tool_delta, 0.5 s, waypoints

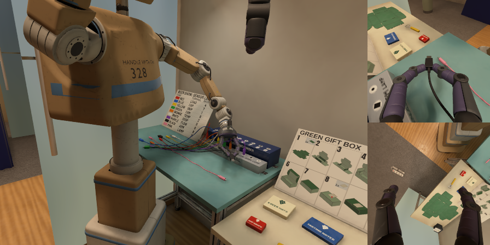R 81 -20 270, 0 100 0, 27 0 96, 126, tips 0 -74 146, 0 74 147. L 232 422 902, 5 57 -82, -100 2 -5, 11, tips 0 15 146, 0 -13 146. Base. Camera 1352, 1 29 96, 100 -3 0

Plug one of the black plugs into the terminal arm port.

R500500500500500500500 L522485476447470547489t500471484i500542471
